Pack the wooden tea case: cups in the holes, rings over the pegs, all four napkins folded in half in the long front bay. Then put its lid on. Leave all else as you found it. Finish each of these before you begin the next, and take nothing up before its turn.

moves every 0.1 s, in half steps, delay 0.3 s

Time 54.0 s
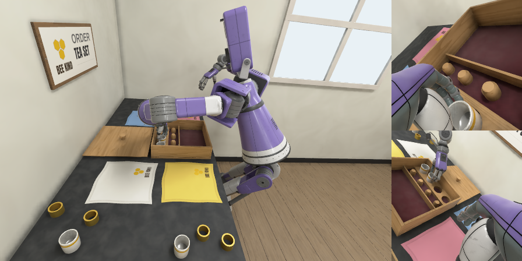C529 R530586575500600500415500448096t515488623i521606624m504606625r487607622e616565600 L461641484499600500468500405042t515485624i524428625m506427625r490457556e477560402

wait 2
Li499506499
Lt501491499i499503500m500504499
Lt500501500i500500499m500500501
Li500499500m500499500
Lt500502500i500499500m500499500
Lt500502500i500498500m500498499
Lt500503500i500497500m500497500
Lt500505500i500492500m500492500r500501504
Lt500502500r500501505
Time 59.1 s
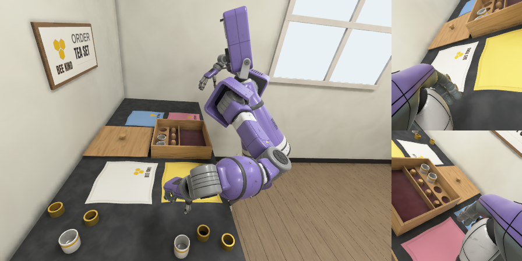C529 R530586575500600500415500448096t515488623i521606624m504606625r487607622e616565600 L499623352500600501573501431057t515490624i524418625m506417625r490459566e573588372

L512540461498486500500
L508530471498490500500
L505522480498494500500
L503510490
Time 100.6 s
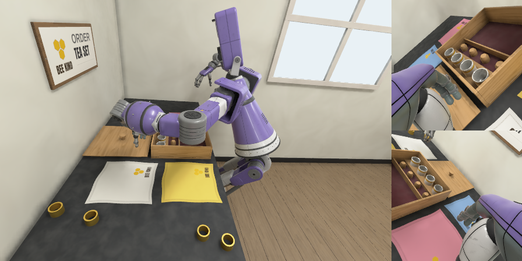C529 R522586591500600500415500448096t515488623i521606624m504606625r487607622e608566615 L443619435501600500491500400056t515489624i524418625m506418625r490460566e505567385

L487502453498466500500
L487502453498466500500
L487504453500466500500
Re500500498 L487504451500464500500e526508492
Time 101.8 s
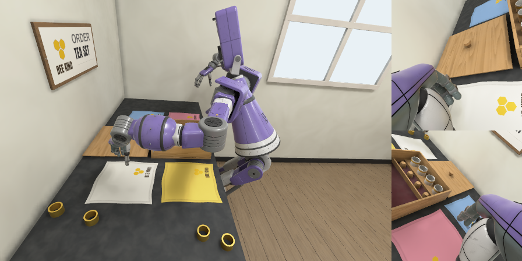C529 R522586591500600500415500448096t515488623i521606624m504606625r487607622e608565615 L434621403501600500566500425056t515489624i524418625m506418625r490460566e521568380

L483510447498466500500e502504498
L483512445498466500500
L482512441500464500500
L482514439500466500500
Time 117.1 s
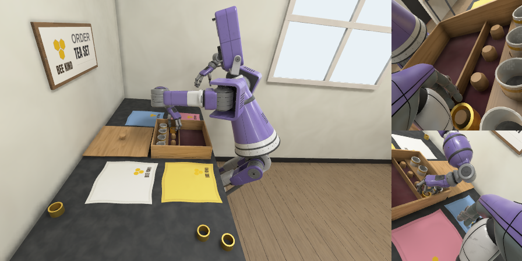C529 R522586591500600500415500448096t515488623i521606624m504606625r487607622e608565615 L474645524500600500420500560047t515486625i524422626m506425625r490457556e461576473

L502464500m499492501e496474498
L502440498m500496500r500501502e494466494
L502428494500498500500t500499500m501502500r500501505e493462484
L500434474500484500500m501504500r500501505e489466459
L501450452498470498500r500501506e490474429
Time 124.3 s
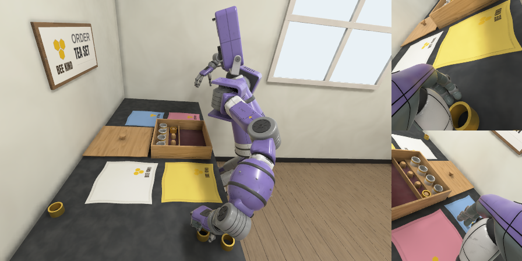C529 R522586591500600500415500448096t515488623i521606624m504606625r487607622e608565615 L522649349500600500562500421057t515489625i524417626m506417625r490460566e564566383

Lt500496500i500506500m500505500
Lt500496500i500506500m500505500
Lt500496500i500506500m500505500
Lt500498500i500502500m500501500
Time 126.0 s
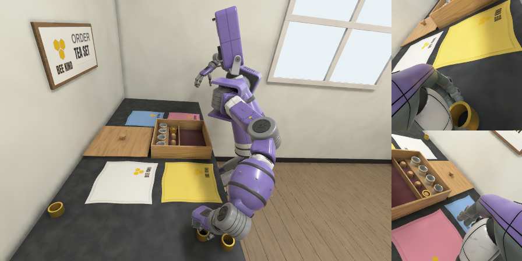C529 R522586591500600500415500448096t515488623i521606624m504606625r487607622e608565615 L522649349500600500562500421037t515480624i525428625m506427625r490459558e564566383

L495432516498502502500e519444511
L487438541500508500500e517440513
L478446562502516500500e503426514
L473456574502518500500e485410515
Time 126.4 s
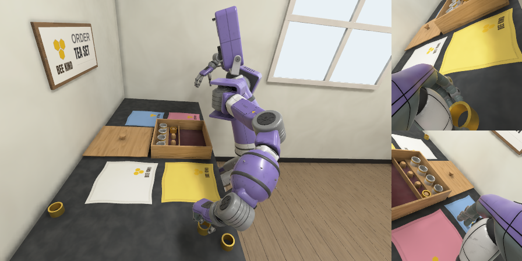C529 R522586590500600500415500448096t515488623i521606624m504606625r487607622e608565615 L521638349500600499562500421037t515480624i525428625m506427625r490458556e566560384

L471466580500518500500e471410514
L473474580500520500500e467420516
L473478582502520502500e463428518
L469482582502518502500e461440516
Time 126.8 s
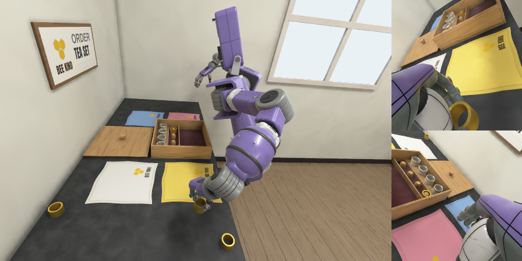C529 R522586591500600500415500448096t515488623i521606624m504606625r487607622e608565615 L516627363500600499552499415037t515480624i525428625m506427625r490458556e567543387

L469486582502518500500e469456514
L469490584502518500500e475468512
L471492584502518500500e477474509
L473494586502516500500e479476509
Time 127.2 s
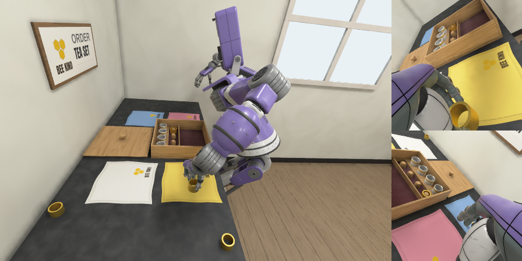C529 R522586591500600500415500448096t515488623i521606624m504606625r487607622e608565615 L509622382500600499539499408037t515480624i525428625m506427625r490458556e559527391

L473496588500516502500e488488505
L471496586500516502500e502510494
L471496584502516500500e505526484
L471498584502516500500e499534478
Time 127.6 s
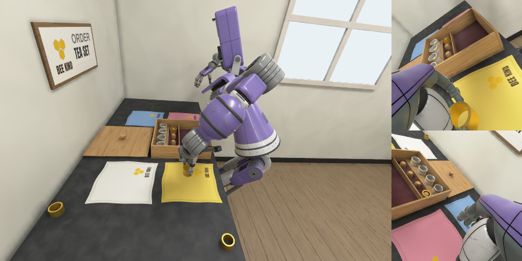C529 R522586591500600500415500448096t515488623i521606624m504606625r487607622e608565615 L502621403500600499525499403037t515480624i525428625m506427625r490458556e553520393

L469498584502516502500e488540475
L469498586502516502500e478544471
L471498586500516500500e460538474
L471498586500516500500
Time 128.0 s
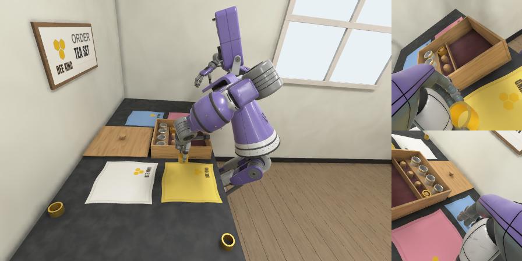C529 R522586590500600500415500448096t515488623i521606624m504606625r487607622e608565615 L497620419500600499515499401037t515480624i525428625m506427625r490458556e552524391

L471498586500514500500
L471498588502512502500
L473500588502512502500
L475500588502512500500
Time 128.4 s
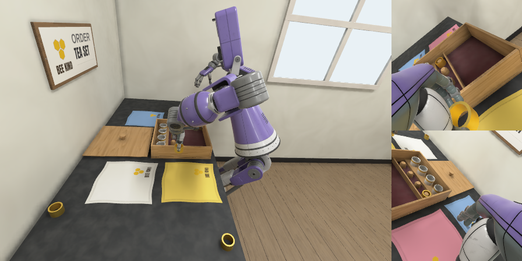C529 R522586590500600500415500448096t515488623i521606624m504606625r487607622e608565615 L490620438500600499502499400037t515480624i525428625m506427625r490458556e543531386

L477498588500510500500
L479498587500508502500
L481500587502506500500
L484500589502506500500
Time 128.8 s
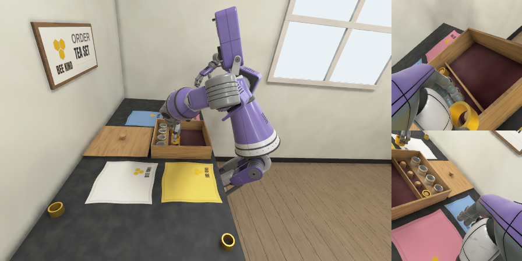C529 R522586590500600500415500448096t515488623i521606624m504606625r487607622e608565615 L484620457500600499493499400037t515480624i525428625m506427625r490458556e524535385

L485502587
L487504587
L489510585
L490516589e439668578
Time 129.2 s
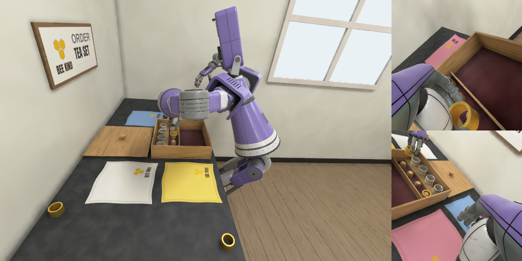C529 R522586591500600500415500448096t515488623i521606624m504606625r487607622e608565615 L479620479500600499488499401037t515480624i525428625m506427625r490458556e499555388

L491524585e449620585
L495534574
L497542554
L500546528
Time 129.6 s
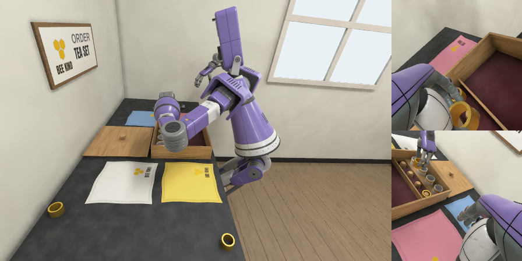C529 R522586590500600500415500448096t515488623i521606624m504606625r487607622e608565615 L477623495500600500488500401037t515480624i525428625m506427625r490458556e488585398

L500544508
L502536500
L502524500
hold
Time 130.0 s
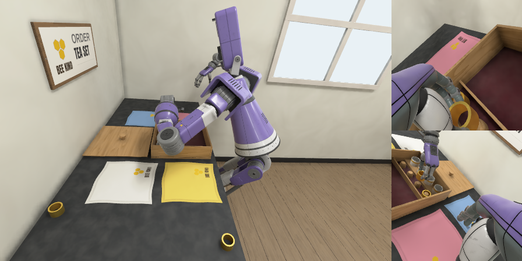C529 R522586591500600500415500448096t515488623i521606624m504606625r487607622e608565615 L476632505500600499488499401037t515480624i525428625m506427625r490458556e484599411

L500502500
hold
hold
hold
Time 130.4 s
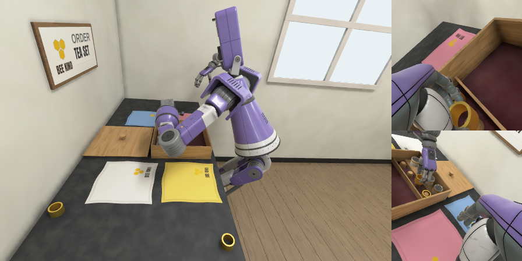C529 R522586591500600500415500448096t515488623i521606624m504606625r487607622e608565615 L477637505500600500488500401037t515480624i525428625m506427625r490458556e485601410

L500502498
L500504498
L498506498
L498508498
L500508500
L500510500
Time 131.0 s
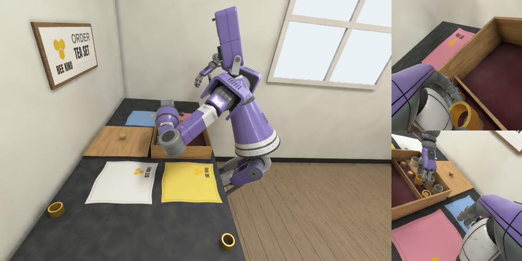C529 R522586591500600500415500448096t515488623i521606624m504606625r487607622e608566615 L476637505500600500488500401037t515480624i525428625m506427625r490458556e485601410

L500510500
L500510500
L500510500
L500510500
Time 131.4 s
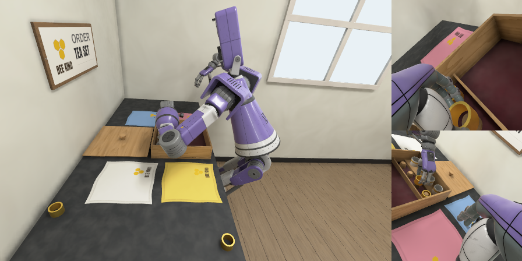C529 R522586591500600500415500448096t515488623i521606624m504606625r487607622e608566615 L476639505500600500488500401037t515480624i525428625m506427625r490458556e486601410

L500510500
L502510500
L500510500
L500510500
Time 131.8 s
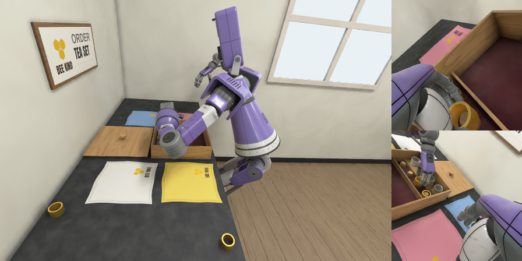C529 R522586591500600500415500448096t515488623i521606624m504606625r487607622e608566615 L476642505500600500488500401037t515480624i525428625m506427625r490458556e487602410

L500510500
L500510500
L500510500
L500508500
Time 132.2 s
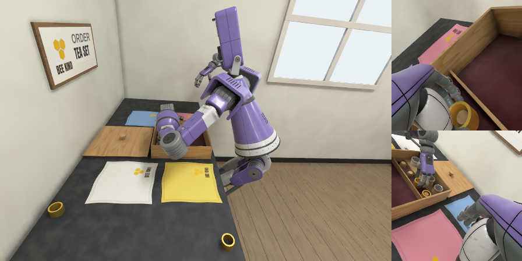C529 R522586591500600500415500448096t515488623i521606624m504606625r487607622e608565615 L476644505500600500488500401037t515480624i525428625m506427625r490458556e487603410

L500506500
L500504500
L500504500
hold
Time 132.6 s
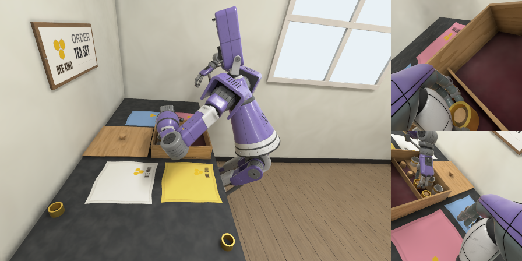C529 R522586591500600500415500448096t515488623i521606624m504606625r487607622e608565615 L476646505500600500488500401037t515480624i525428625m506427625r490458556e488603410

hold
Lt501486497i498508498m500507498r500499500
Lt500495499i499503499m500503499
Lt500501500i500499500m500499500r500501500
Lt500501500r500501500
Lt500501500i500498500m500498500
Lt500502500i500498500m500498500
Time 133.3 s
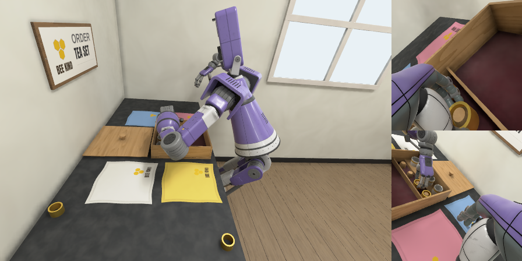C529 R522586591500600500415500448096t515488623i521606624m504606625r487607622e608565615 L476646505500600500488500401040t515482624i524427625m506427625r490458556e488604410

Lt500505500i500494500m500495500r500500501
Lt500506500i500493500m500493500r500501505
Lt500504500
Lr500501506
Li499499500r500501505
Lr500501504
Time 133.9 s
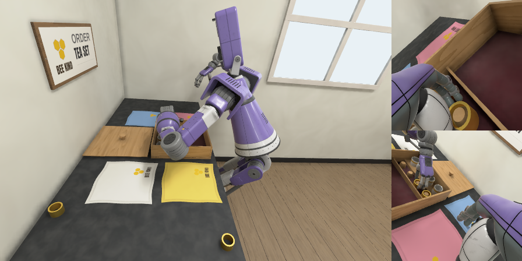C529 R522586591500600500415500448096t515488623i521606624m504606625r487607622e608565615 L476647505500600500488500401052t515487624i524420625m506420625r490459559e488604410

Lr500500503
hold
hold
Le506508500
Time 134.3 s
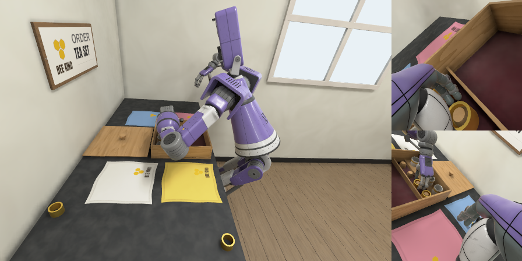C529 R522586591500600500415500448096t515488623i521606624m504606625r487607622e608565615 L476647505500600500488500401054t515488624i524419625m506418625r490460565e488604410

Le516526505
Le527542512
Le531548516
L500502500500500500500e533550520
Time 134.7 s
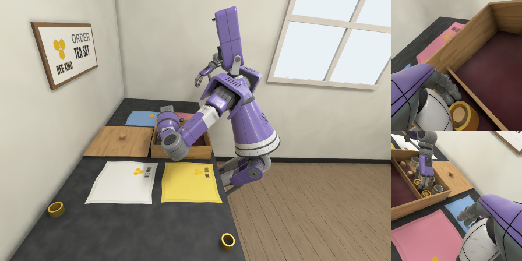C529 R522586591500600500415500448096t515488623i521606624m504606625r487607622e608565615 L476646505500600500488500401054t515488624i523419625m506418625r490460566e488604410

L500500500e534550524
L500488500e521534521
L500474500500500500500
L500456500
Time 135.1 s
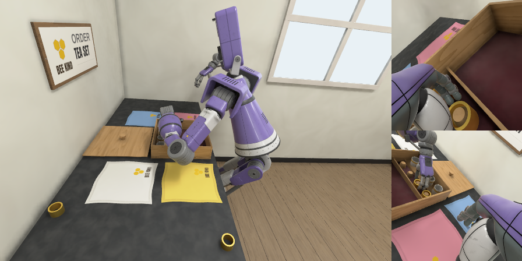C529 R522586591500600500415500448096t515488623i521606624m504606625r487607622e608566615 L476647505500600500488500401054t515488624i523419625m506418625r490460566e495614413

L500438500
L503432484500498500500
L505434460
L508448435500496498500
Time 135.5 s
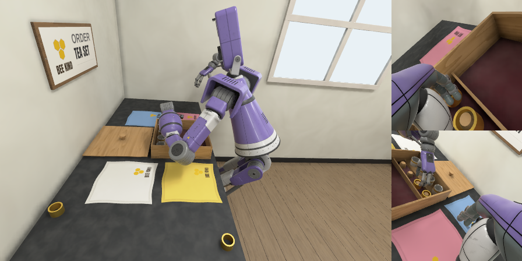C529 R522586591500600500415500448096t515488623i521606624m504606625r487607622e608566615 L476637505500600501488501401054t515488624i523419625m506418625r490460566e494616417

L509468421500494498500e535454424
L509484413500492500500e559456418
L506494409500488500500e582470427
L502500410498486498500e591488442
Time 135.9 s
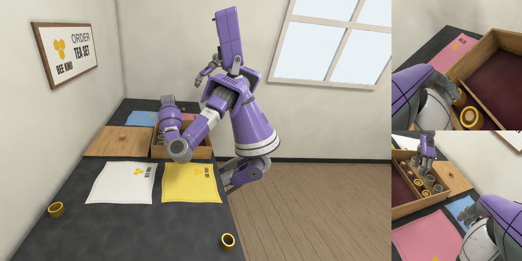C529 R522586591500600500415500448096t515488623i521606624m504606625r487607622e608566615 L478626494500600501491501400054t515488624i523419625m506418625r490460566e494609409

L502502408498484498500e598506464
L502502408498480500500
L502502408498478500500
L502502406498480498500
